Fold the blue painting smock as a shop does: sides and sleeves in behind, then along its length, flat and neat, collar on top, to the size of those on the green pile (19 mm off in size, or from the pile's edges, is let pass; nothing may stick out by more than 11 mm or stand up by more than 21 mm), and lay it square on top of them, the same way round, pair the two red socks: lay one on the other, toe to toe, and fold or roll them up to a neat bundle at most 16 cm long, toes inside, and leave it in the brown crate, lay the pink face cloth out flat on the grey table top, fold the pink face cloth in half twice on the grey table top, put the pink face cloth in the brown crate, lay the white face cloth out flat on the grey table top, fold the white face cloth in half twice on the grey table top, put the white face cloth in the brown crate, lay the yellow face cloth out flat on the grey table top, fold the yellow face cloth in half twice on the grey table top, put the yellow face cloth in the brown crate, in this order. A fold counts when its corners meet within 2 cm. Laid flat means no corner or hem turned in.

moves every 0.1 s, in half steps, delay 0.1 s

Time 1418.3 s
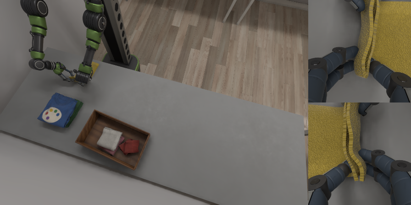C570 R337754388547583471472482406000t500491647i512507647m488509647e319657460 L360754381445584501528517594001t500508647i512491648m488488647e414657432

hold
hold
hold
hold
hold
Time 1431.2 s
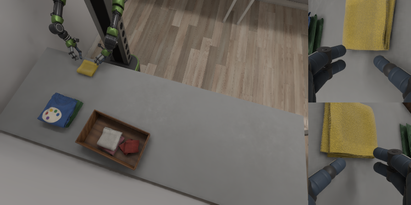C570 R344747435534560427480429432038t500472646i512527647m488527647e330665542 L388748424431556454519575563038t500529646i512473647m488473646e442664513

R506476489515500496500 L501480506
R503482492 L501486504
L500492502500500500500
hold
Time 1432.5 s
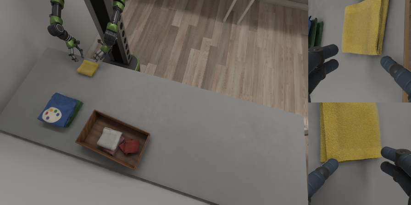C570 R348744431520579443472449419059t500461646i512538647m488537647e325668532 L388744431431557455519574565059t500539646i512462647m488463646e445661518

R517502487523516508500 L500496524
R516502489525516508500 L500498524
R517502487525518508500 L500498526502500500500
R517502487525518510500 L500498524
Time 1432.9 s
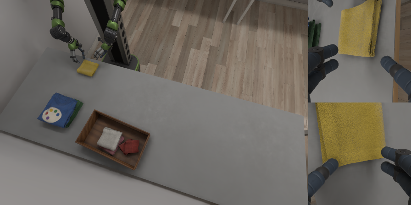C570 R351745429510588453466459416059t500461646i512538647m488537647e324670523 L388744435432558456520573565059t500539646i512462647m488463646e448659521

R517502487525518510500 L500496524
R516502489525518510500 L502496525
R514502488525518510500 L500496526
R515502486523516508500 L500498524502500500500
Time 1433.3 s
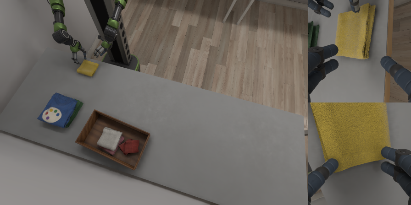C570 R354746427498595468457470414059t500461646i512538647m488537647e326671510 L388743440432558456519572566059t500539646i512462647m488463646e452657524

R515506484522516502500 L501498518
R515512482519518497500
R513516482519518493500
R513516482518518491500
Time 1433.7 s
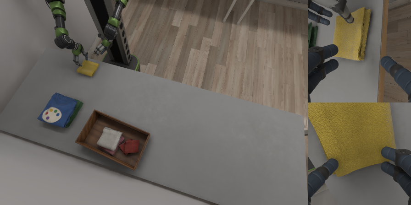C570 R356747425494598480450480416059t500461646i512538647m488537647e329671502 L388743443432559457519572567059t500539646i512462647m488463646e453656524

R513516482518518491500
R513516482517518493500
R516518480517518493500
R513516482517516493500
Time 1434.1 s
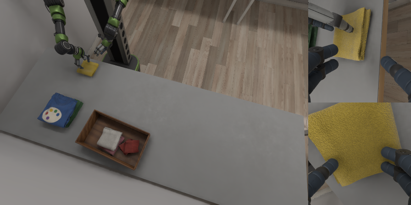C570 R359750421497600492440492420059t500461646i512538647m488537647e331670492 L388743443432559457519572567059t500539646i512462647m488463646e453656524

R510510490511512494500
hold
R500500500
hold
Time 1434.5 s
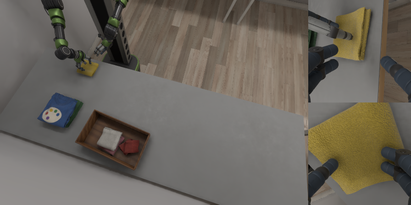C570 R361753419500600500434500425059t500461646i512538647m488537647e332668485 L388743443432559457519572567059t500539646i512462647m488463646e453656524

hold
L500500502
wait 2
L498500502
hold
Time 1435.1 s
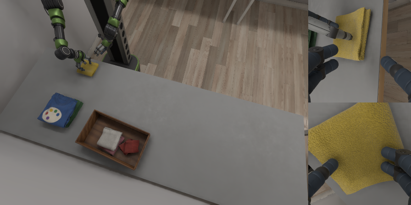C570 R361753419500600500434500425059t500461646i512538647m488537647e332668485 L388743443432559457519572567059t500539646i512462647m488463646e453656524

hold
L500500502
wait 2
R500504502
R500508502
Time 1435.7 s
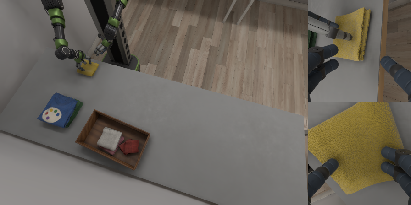C570 R361753419500600500434500425059t500461646i512538647m488537647e332668485 L388743443432559457519572567059t500539646i512462647m488463646e454656524

R500512502
R500512502
R500512500
R500512500
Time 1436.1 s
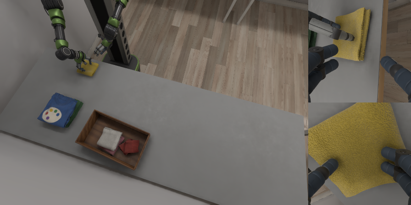C570 R361754419500600500434500425059t500461646i512538647m488537647e332668485 L388743443432559457519572567059t500539646i512462647m488463646e454656524

R500510500
R500510502
R500508502
hold
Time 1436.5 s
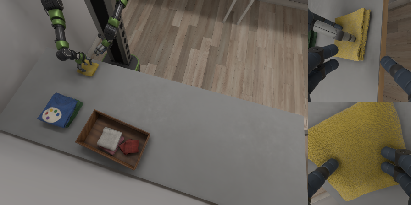C570 R361756419500600500434500425059t500461646i512538647m488538647e332668484 L388743443432559457519572567059t500539646i512462647m488463646e454656524

Ri500501500m500501500
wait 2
R503502509
R503502517
R504502521i500501500
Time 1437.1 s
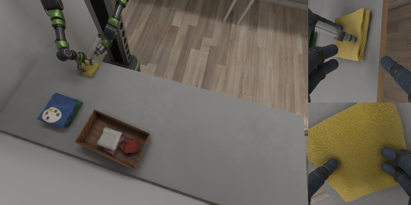C570 R361757419500600500434500425060t500461645i512538647m488538647e332668484 L388743443432559457519572567059t500539646i512462647m488463646e454656524

R506502525i500501500
R506502525
R506502525t500499500
R506502523
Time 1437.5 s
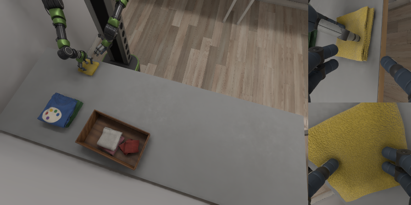C570 R362757423500600499434500425060t500462645i512539646m488539647e332669488 L388743443432559457519572567059t500539646i512462647m488463646e454656524

R506502525m500499500
R506502525t500498500
R506502525
R506502525i500499500
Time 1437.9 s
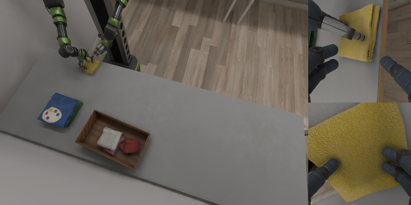C570 R363757426500600499434500425060t500462645i512539646m488539647e331669491 L388743443432559457519572567059t500539646i512462647m488463646e454656524

R506502523m500498500
R506502523
R506502523
R506502525
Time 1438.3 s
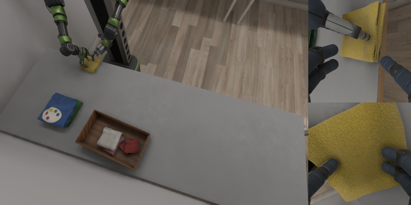C570 R364757430500600499434500425060t500461645i512538646m488538647e331670494 L388743443432559457519572567059t500539646i512462647m488463646e454656524

R506502523
R506502523
R504502523
R503502517
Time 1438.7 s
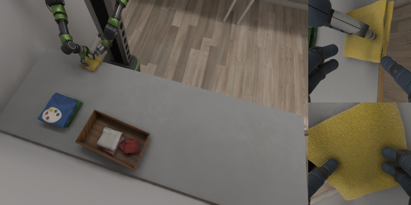C570 R366757434500600500434500425060t500461645i512538646m488538647e330670498 L388743443432559457519572567059t500539646i512462647m488463646e454656524

hold
hold
hold
R501502506t500499501
R500502510
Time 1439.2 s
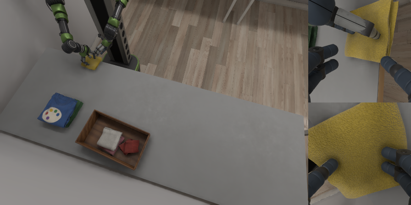C570 R366757435500600500434500425060t500461645i512538646m488538647e330671499 L388743443432559457519572567059t500539646i512462647m488463646e454656524

R500502510
hold
Ri500500501
hold
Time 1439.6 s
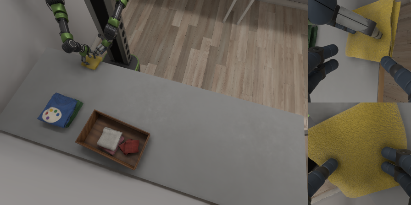C570 R366757436500600500434500425061t500460646i512538646m488538647e330671500 L388743443432559457519572567059t500539646i512462647m488463646e454656524

hold
R499492504496498501500t500500499
R501482504489494504500
R501476504485492506500m500499499
R499472504485490506500
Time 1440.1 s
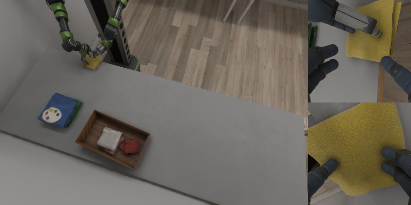C570 R366754436498600494436494423060t500460645i512538647m488537647e329671503 L388743443432559457519572567059t500539646i512462647m488463646e454656524

R493474507483488507500i500500499m500501500 L500500502
R488478508480484509500
R484480511478482510500 L498502502
R484480511478482512500
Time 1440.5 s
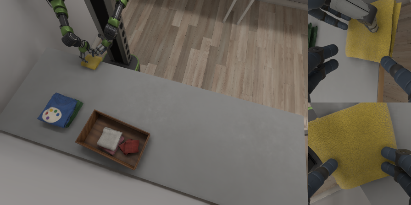C570 R365750437494598482444482419060t500460645i512538646m488538646e326671510 L388743443432559457519572567059t500539646i512462647m488463646e454656524

R482480511478482512500 L498502502
R482482511478482512500 L498502502
R482482511478480512500t500501500 L498502502
R484482511478480510500 L498502502
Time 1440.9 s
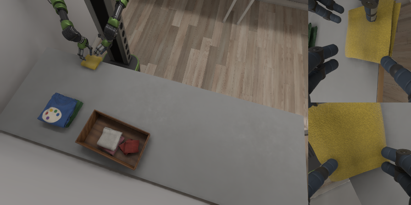C570 R361747439490594468455467417061t500460645i512538646m488538646e322671518 L387744443432559457519572567059t500539646i512462647m488463646e454656523

R488490512479482503500 L496502501500500498500
R491498517481482495500 L494504501502500498500
R495504519482482489500 L494506501504500499500
R497506520482482487500 L494508501504500499500
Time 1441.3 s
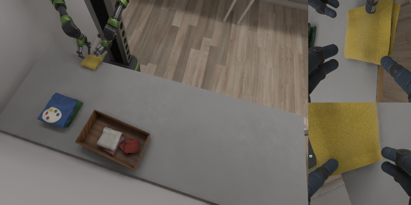C570 R360745441494590457463458417060t500461645i512538646m488538646e319670524 L387744443432559457520571567059t500539646i512462647m488463646e456657522

R497506518482482487500 L494506501504500499500
R497506520482482487500 L494506501504500499500
R497506520482482485500 L494506501504500499500
R497506520482482485500 L492508501504500499500
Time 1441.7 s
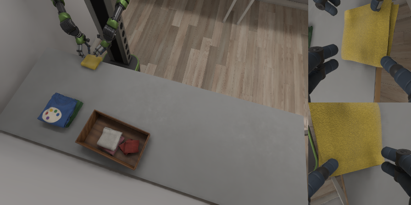C570 R359747444507585447469452418060t500461645i512538646m488538646e315667533 L386746443432561459520569569059t500539646i512462647m488463646e456657520

R497506518482482485500 L492508501505500497500
R497506518482482487500 L494506499507500497500
R497506520482482487500 L494506499
R497506520482482487500 L494506499504500499500
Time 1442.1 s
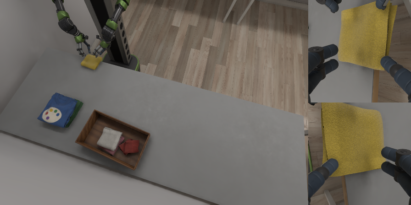C570 R359748447522576439474445421060t500461645i512538646m488538646e314664542 L384747443433564461521566572059t500539646i512462647m488463646e456659517

R497506518480482484500 L492506501504500499500
R497508518482482487500 L494508501504500499500
R499514516487488492500 L495516505
R500524514492494497500 L499524508
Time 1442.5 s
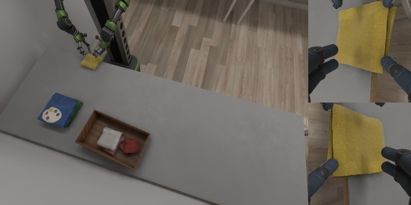C570 R359749450534568435477439424060t500461645i512538646m488538646e316662547 L383748443434565462522565573059t500539646i512462647m488463646e457660516

R502528511 L498530512
R502532511496500499500 L498530512
R505530509496500501500 L498530512
R503530509496500501500 L500530510
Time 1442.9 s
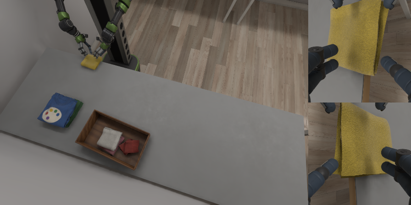C570 R359754452536565433478436426060t500461645i512538646m488538646e316662547 L383754446434565462522564573059t500539646i512462647m488463646e458660513

R503524507489500504500 L499524506491500503500
R501518504483500505500 L499518504483500505500
R500514502477500506500 L500514502479500506500
R498512500476500508500 L500512500476500508500
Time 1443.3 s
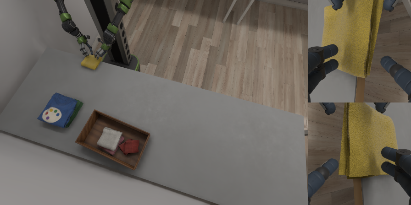C570 R360758453534561429479431431060t500461645i512538646m488538646e313662547 L382758446433561459521569569059t500539646i512462647m488463646e459661512

R498512498474500508500 L500512500474500508500
R500512498476500508500 L500512500476500508500
R500508498483500505500 L500508500483500505500
hold
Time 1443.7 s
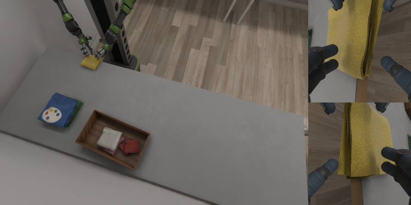C570 R359760453532551420483420442060t500461645i512538646m488538646e307662545 L382760446430551450517580558059t500539646i512462647m488463646e464660509

R500500500
L502500500
hold
hold
